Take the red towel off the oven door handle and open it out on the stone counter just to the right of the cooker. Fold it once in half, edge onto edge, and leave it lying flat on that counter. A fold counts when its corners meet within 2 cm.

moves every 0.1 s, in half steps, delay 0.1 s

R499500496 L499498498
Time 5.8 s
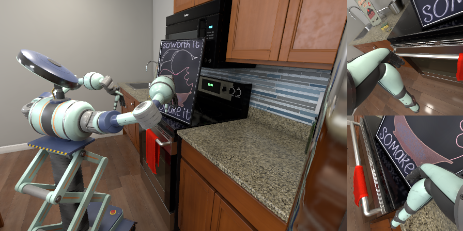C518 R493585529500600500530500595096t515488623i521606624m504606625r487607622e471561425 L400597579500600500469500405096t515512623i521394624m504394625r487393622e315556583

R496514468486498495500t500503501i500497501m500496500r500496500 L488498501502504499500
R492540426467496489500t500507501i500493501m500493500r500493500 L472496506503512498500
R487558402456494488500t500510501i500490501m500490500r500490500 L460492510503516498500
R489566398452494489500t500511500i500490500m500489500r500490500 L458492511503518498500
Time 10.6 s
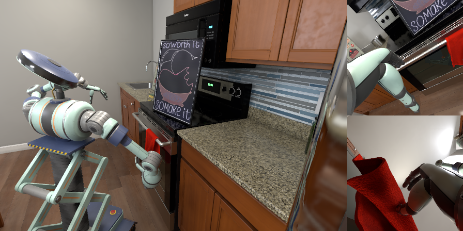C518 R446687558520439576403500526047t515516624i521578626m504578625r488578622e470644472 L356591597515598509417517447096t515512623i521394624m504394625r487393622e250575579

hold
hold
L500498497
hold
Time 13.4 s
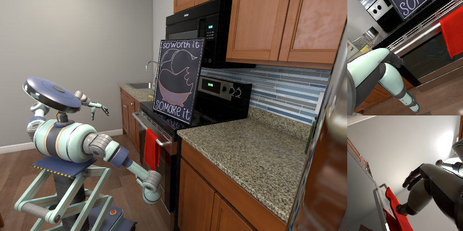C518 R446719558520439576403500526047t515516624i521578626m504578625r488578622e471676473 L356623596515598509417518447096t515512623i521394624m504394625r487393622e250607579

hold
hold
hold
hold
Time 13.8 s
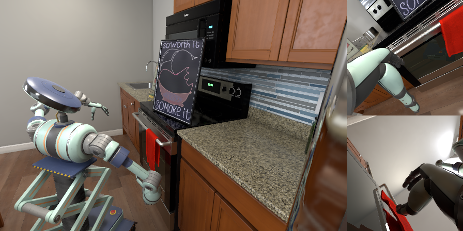C518 R446720558520439576403500526047t515516624i521578626m504578625r488578622e471676473 L356623596515598509417518447096t515512623i521394624m504394625r487393622e250607579

hold
hold
hold
hold
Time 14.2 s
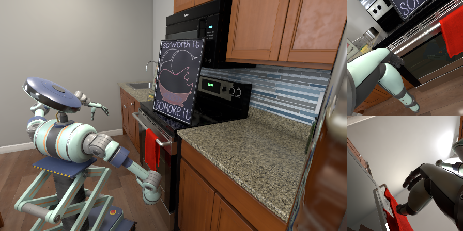C518 R446720558520439576403500526047t515516624i521578626m504578625r488578622e471676473 L356623596515598509417518447096t515512623i521394624m504394625r487393622e250607579

hold
hold
hold
hold
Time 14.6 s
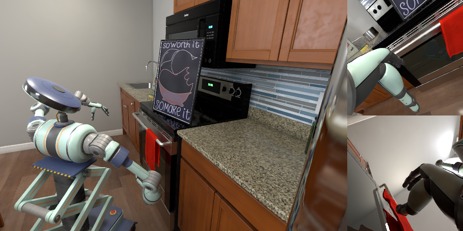C518 R446720558520439576403500526047t515516624i521578626m504578625r488578622e471676473 L356623596515598509417518447096t515512623i521394624m504394625r487393622e250607579

hold
hold
R509512518
R517522537
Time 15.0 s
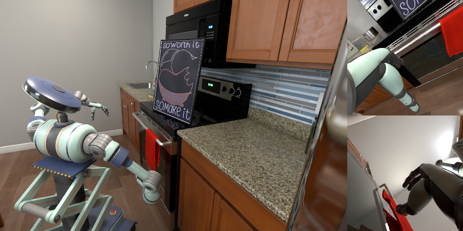C518 R447721560520439576403500526047t515516624i521578626m504578625r488578622e470678474 L356623596515598510417518447096t515512623i521394624m504394625r487393622e250607579

R519512543
R517494542
R511476532
R504460519
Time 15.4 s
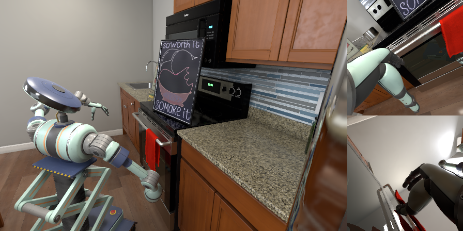C518 R451721569520438576403500526047t515516624i521578626m504578625r488578622e468679480 L356623596515598509417518447096t515512623i521394624m504394625r487393622e250607579

R500452510
R498452507
R497470502
hold
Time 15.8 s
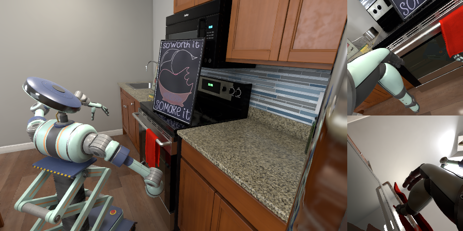C518 R450712571521439576403500526047t515516624i521578626m504578625r488578622e473673477 L356623596515598509417518447096t515512623i521394624m504394625r487393622e250607579

R499498498
hold
hold
hold
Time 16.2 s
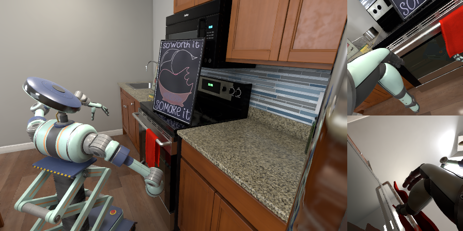C518 R450712571520439576403500526047t515516624i521578626m504578625r488578622e473673478 L356623596515598509417518447096t515512623i521394624m504394625r487393622e250607579

hold
hold
hold
hold
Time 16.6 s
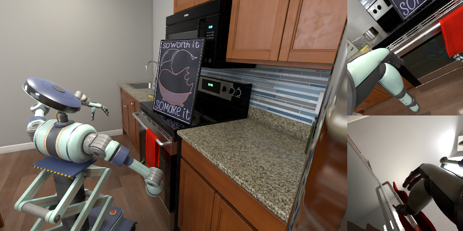C518 R450712571520439576403500526047t515516624i521578626m504578625r488578622e473673478 L356623596515598509417518447096t515512623i521394624m504394625r487393622e250607579

hold
hold
hold
hold
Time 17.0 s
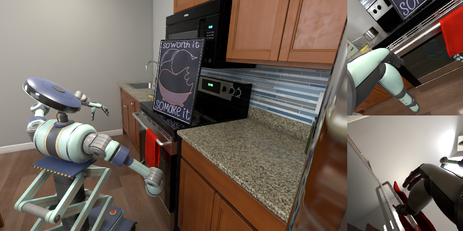C518 R450712571520439576403500526047t515516624i521578626m504578625r488578622e473673478 L356623596515598509417518447096t515512623i521394624m504394625r487393622e250607579

hold
hold
hold
hold
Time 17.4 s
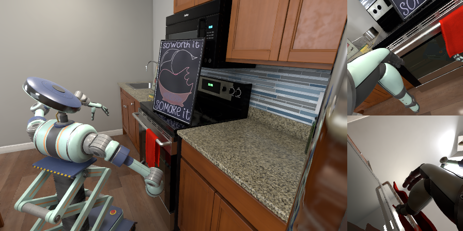C518 R450712571520439576403500526047t515516624i521578626m504578625r488578622e473673478 L356623596515598509417518447096t515512623i521394624m504394625r487393622e250607579

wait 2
R499494498502500499500t500503500i500496500m500497500r500496500
R499492498t500505500i500495500m500495500r500495500
Ri500495500r500495500
Rt500504500i500494500m500495500r500495500
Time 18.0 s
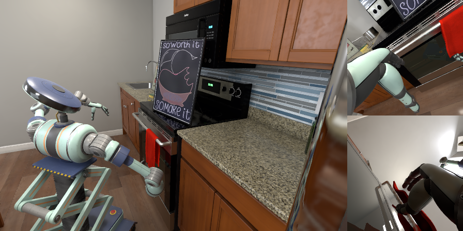C518 R450711571520438576403500526040t515519624i521574626m504574625r488574622e473673477 L356623596515598509417518447096t515512623i521394624m504394625r487393622e250607579

Rt500503500i500494500m500495500r500495500
Rt500503500i500494500m500495500r500495500
Rt500504500i500494500m500495500r500495500
Rt500504500i500494500m500495500r500495500
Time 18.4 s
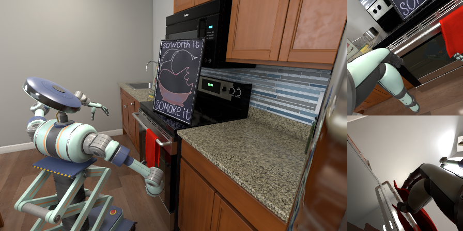C518 R450711571520438576403500526030t515523624i521567626m504569625r488568622e473673477 L356623596515598509417518447096t515512623i521394624m504394625r487393622e250607579

Rt500504500i500494500m500495500r500495500
Rt500504500i500494500m500495500r500495500
Rt500504500i500494500m500495500r500495500
Rt500504500i500494500m500495500r500495500
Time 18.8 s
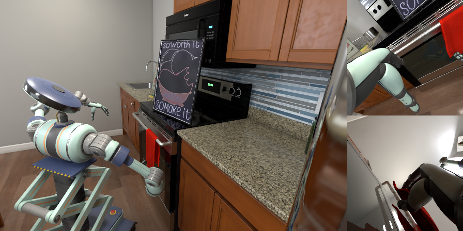C518 R450711571520438576403500526018t515528624i521559626m504562625r488562622e473673477 L356623596515598509417518447096t515512623i521394624m504394625r487393622e250607579

Rt500504500i500494500m500495500r500495500
Rt500505500i500493499m500495500r500495500
Rt500505500i500493499m500495500r500494500
Rt500505500i500494499m500495500r500494500
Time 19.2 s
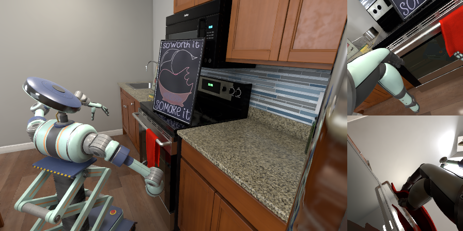C518 R450711571520438576403500526006t515533624i521552626m504556625r488556622e473673477 L356623596515598509417518447096t515512623i521394624m504394625r487393622e250607579

Rt500505500m500495500r500494500
Rt500506500m500495500r500494500
Rt500507500m500495500
Rt500509499m500495500
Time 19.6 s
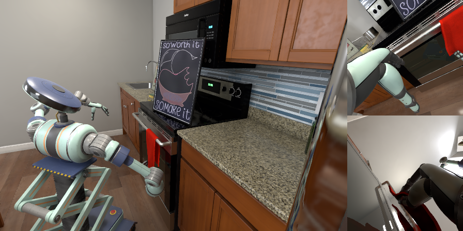C518 R450711571520438576403500526001t515535626i521550626m504550626r487548622e473673477 L356623596515598509417518447096t515512623i521394624m504394625r487393622e250607579

Rt501518494i499490496m500495497
Rt503531487i497481492m501491495
Rt505541478i496475487m501488492
hold
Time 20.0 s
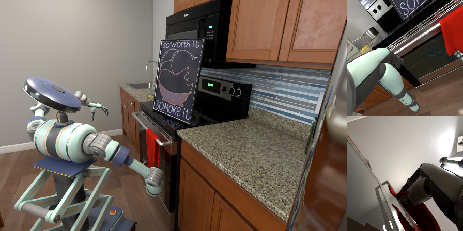C518 R450711571520438576403500526000t515537626i523549625m504549626r488547622e473673477 L356623596515598509417518447096t515512623i521394624m504394625r487393622e250607579

Rm500488493
Ri496477488
hold
Rt505539479
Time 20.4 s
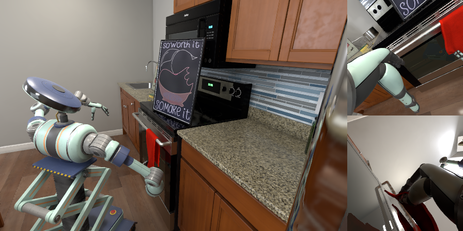C518 R450711571520438576403500526000t515538625i522550626m506549626r488547622e473673477 L356623596515598509417518447096t515512623i521394624m504394625r487393622e250607579

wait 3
R487484492504500519500
R475472486511500539500
R468468484512500543500
R468466484512500543500
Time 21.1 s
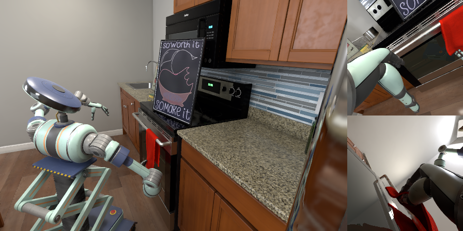C518 R446706568534440572406476525000t515538625i522550626m506549626r488547622e471676476 L356623596515598509417517447096t515512623i521394624m504394625r487393622e250607579

R471466484512500543500
R471468484513500545500
R475468486515502544500
R478468487514502542500
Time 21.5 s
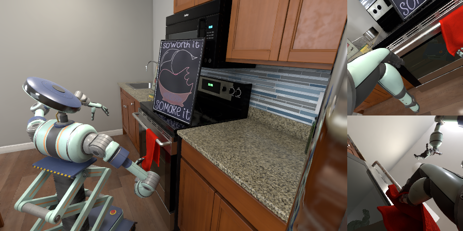C518 R441700565554449566420444522000t515538625i522550626m506549626r488547622e467680475 L356623596515598509417517447096t515512623i521394624m504394625r487393622e250607579

R483466488514504542500
R486466488515508541500
R489466488515508541500
R492468489515508541500
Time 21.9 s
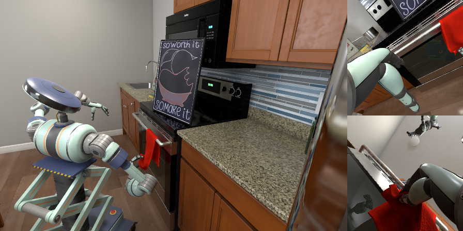C518 R439693563572463558444419518000t515538625i522550625m506549626r488547622e462685475 L356623596515598509417517447096t515512623i521394624m504394625r487393622e250607579

R493466490517510542500e456536495
R493466490517510542500e445544483
R494468489515510541500e440544482
R494468492513510538500e440542487
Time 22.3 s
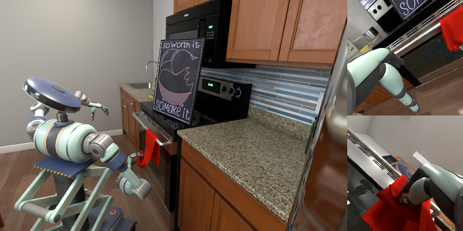C518 R439686561586482549474404510000t515538625i522550625m506549626r488547622e452693471 L356623596515598509417518447096t515512623i521394624m504394625r487393622e250607579

R495480494509506523500e459526495
hold
hold
R502498499
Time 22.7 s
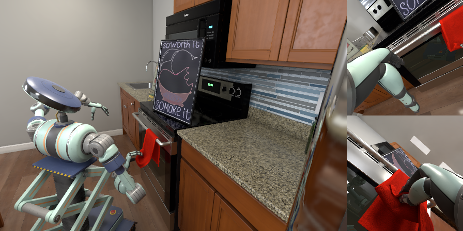C518 R438684560588489546485401507000t515538625i522550625m506549626r488547622e447696469 L356623596515598509417518447096t515512623i521394624m504394625r487393622e250607579

hold
R499498498
hold
hold
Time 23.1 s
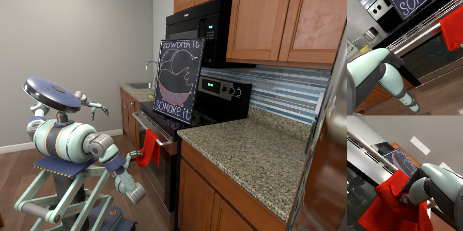C518 R438684560588489546484402507000t515538625i522550625m506549626r488547622e448696469 L356623596515598509417518447096t515512623i521394624m504394625r487393622e250607579

hold
hold
hold
hold
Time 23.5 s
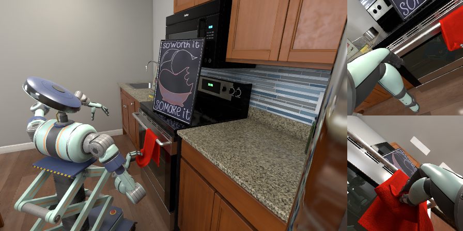C518 R438684560588489546484402507000t515538625i522550625m506549626r488547622e448696469 L356623596515598509417518447096t515512623i521394624m504394625r487393622e250607579

hold
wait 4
R499496498 L499494498
R499488498e496492508 L499488498e506496505
R500478497e496480508 L500478497e506484505
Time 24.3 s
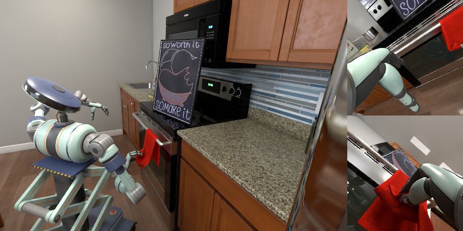C518 R438683560588489546484402507000t515538625i522550625m506549626r488547622e448695469 L356622596515598509417517447096t515512623i521394624m504394625r487393622e250606579

R500468497e496468508 L499466496e506474505
R499460498e496462508 L499460496e508468507
R499450498e499458508 L499452498e509462506
R499448498e499460508 L499448498e509460506
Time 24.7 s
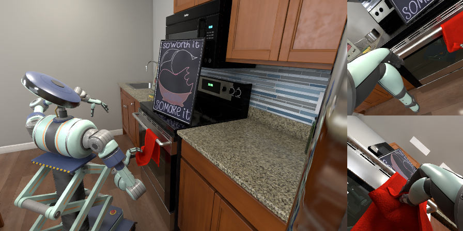C518 R438674560588489546484402507000t515538625i522550625m506549626r488547622e448687469 L356613596515598509417517447096t515512623i521394624m504394625r487393622e250598579

R499450498e499460508 L500448497e509462506
R499456498e497460510 L500454497e509464506
R499458498e497460510 L499458498e508466507
R499458498e497462510 L498460497e506466505
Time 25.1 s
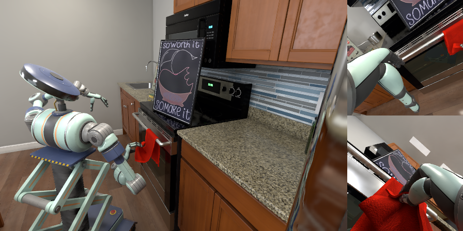C518 R438664560588489546484402507000t515538625i522550625m506549626r488547622e448677469 L356603596515598509417518448096t515512623i521394624m504394625r487393622e250588579

R500460497e496464508 L499462496e508468507
R500460497e496462508 L500458497e509468506
R499462498e496462511 L500460497e508466507
R499460498e496462511 L500460497e508466507
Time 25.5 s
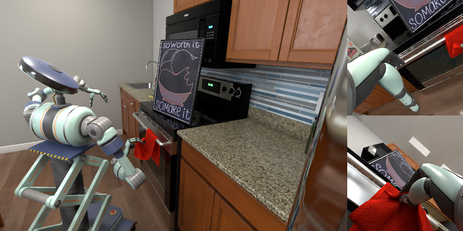C518 R438655560588489546484402507000t515538625i522550625m506549626r488547622e448669469 L356594596515598509417517448096t515512623i521394624m504394625r487393622e250579579

R499458498e497462510 L499458498e508466507
R499460498e497462510 L498460497e508468507
R499462498e496462511 L499460496e508468507
R499458498e497462510 L500456497e509466506
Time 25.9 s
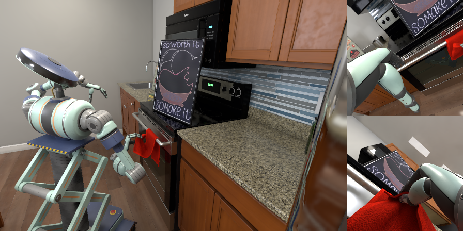C518 R438646560588489546484402507000t515538625i522550625m506549626r488547622e448660469 L356585596515598509417517447096t515512623i521394624m504394625r487393622e250570579

R500458497e497462510 L500458497e509466506
R500458497e497462510 L499460496e508468507
R499458498e496462511 L499458496e508466507
R499458498e497462512 L499458498e508466507
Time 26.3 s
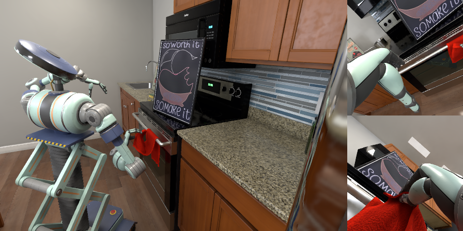C518 R438637560588489546484402507000t515538625i522550625m506549626r488547622e448651469 L356576596515598509417518447096t515512623i521394624m504394625r487393622e250561579

R499460498e497462512 L499460498e508468507
R500464497e496462511 L500464497e508470507
R500474497e493466510 L499474496e508474507
R498484497e494480512 L499484496e508488507
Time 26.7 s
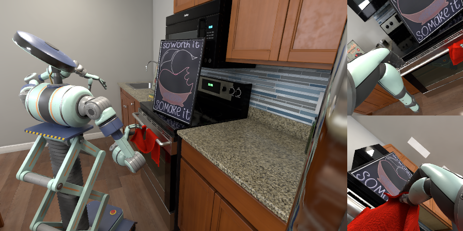C518 R439630560588489546484402507000t515538625i522550625m506549626r488547622e448642469 L356569596515598509417517447096t515512623i521394624m504394625r487393622e249553579

Le510500507
R499498498
hold
hold
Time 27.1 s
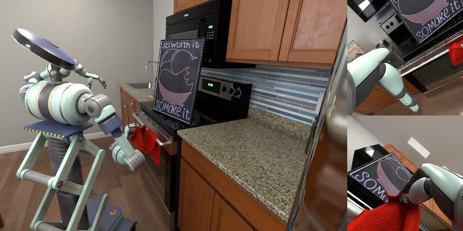C518 R438629560588489546484402507000t515538625i522550625m506549626r488547622e447641469 L356568596515598509417517447096t515512623i521394624m504394625r487393622e249552579

hold
hold
R514478499509506516500e484510515
R530458500520512530500e462522516
R534450499522516533500e451526519
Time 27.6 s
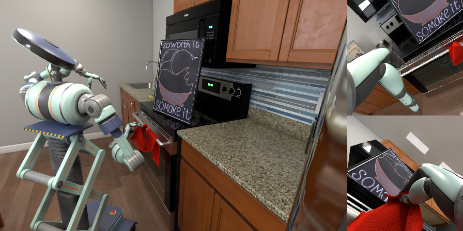C518 R442625560591496541496400500000t515538625i522550625m506549626r488547622e444643469 L356568596515598509417517447096t515512623i521394624m504394625r487393622e249552579

R536450498521516535500e446526525
R536452498521514535500e453520535
R534452499522514533500e449518543
R536448498525516534500e443518550
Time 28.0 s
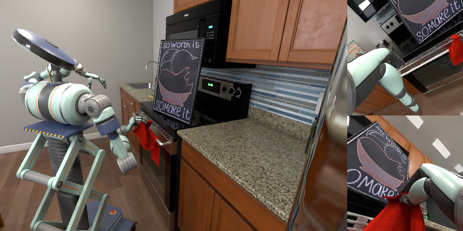C518 R451615560594515531521404483000t514538625i522549625m506549626r488547622e433648474 L356568596515598510417518447096t515512623i521394624m504394625r487393622e250552579

R536446495524516532500e450512560
R538440494524514532500e454506569
R538434491525514531500
R540428487527514530500
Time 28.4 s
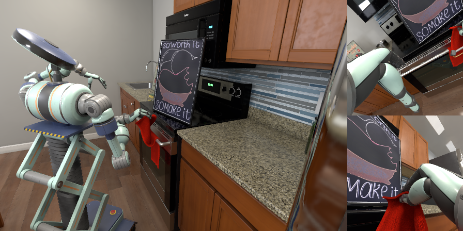C518 R460603559591533524541417462000t514538625i521549625m506549626r488547622e423650486 L356568596515598509417517447096t515512623i521394624m504394625r487393622e250552579

R542424486529514529500
R542420483529514529500
R541416482527512527500e501456606
R541412475528512524500e504448606
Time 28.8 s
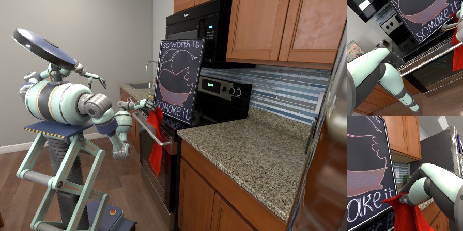C518 R469587556584548524552438441000t514538625i521549625m506549626r488547622e421643507 L356568596515598510417518447096t515512623i521394624m504394625r487393622e250552579

R539408469528512521500e496440605
R537406465526510518500e505430601
R534402462525508517500e520418595
R535400457524508515500e530408587
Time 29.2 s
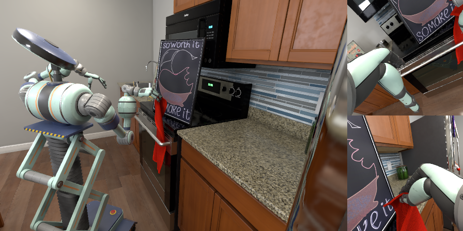C518 R478567549578556528555460427000t514538625i521549625m506549626r488547622e423628529 L356568596515598509417518447096t515512623i521394624m504394625r487393622e249552579

R535398454525508514500e534396579
R533396453524508512500e536390568
R531394452521508512500e534384557
R530396453520506510500e538384541
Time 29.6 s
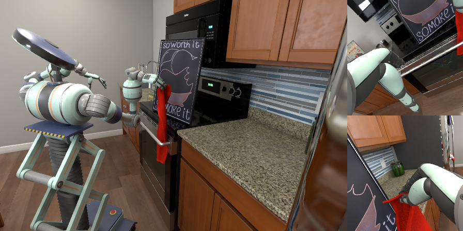C518 R485545540574558533553479418000t514538625i521549625m506549626r488547622e431602545 L356568596515598510417518447096t515512623i521394624m504394625r487393622e249552579

R528396454519506509500
R527398453515506506500
R525396454511504504500
R525396454510504503500
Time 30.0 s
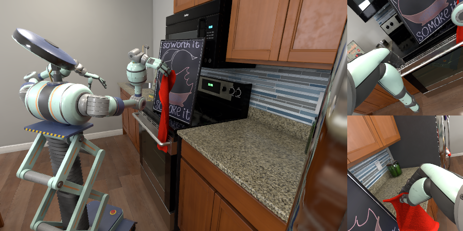C518 R492522531572559537551492414000t514539625i521549625m506549626r488547622e439573550 L356568596515598509417517447096t515512623i521394624m504394625r487393622e249552579

R523398453511506502500
R523398453510506503500e521404482
R524398455510504503500
R524404455510504503500
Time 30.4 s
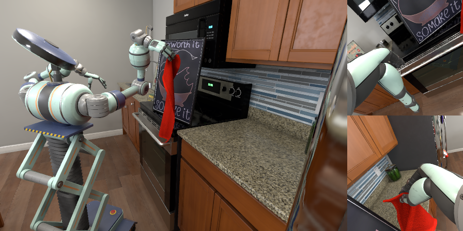C518 R497500521571558538548499412000t514539625i521549625m506549626r488547622e444548545 L356568596515598509417517447096t515512623i521394624m504394625r487393622e250552579

R522410459510504503500
R518420464508502501500
R516432468506502501500
R513444473506502501500
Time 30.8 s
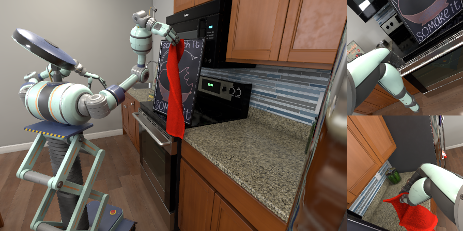C518 R502482514571558540546505411000t514539625i521549625m506549626r488547622e445528537 L356568596515598510417518447096t515512623i521394624m504394625r487393622e250552579

R510456480
R506476488
hold
hold
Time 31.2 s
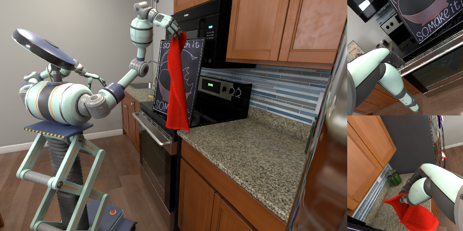C518 R504476512571558541545507411000t514539625i521549625m506549626r488547622e445523533 L356568596515598510417518447096t515512623i521394624m504394625r487393622e250552579

hold
hold
hold
R497498492
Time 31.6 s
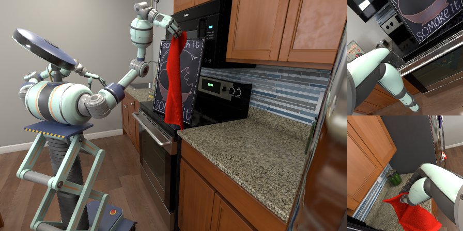C518 R504476512571557541545507411000t514539625i521549625m506549626r488547622e445523533 L356568596515598509417517447096t515512623i521394624m504394625r487393622e250552579

L499498496
hold
R498500497
hold
